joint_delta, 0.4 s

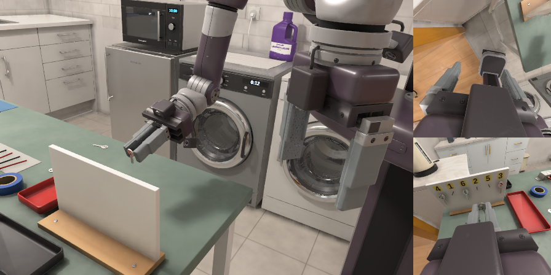R joints 1 47 18 105 -36 -60 4, 595 -80 124, 79 50 -36, 55 -83 5, 17. L joints 8 14 15 97 0 55 -8, 443 239 242, 0 0 -100, 0 -100 0, 94. Torso joints 714. Base. Camera 676 482 418, -34 -84 -42, -94 35 6

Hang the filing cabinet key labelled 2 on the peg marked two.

R491608472376437446621493 B500500500
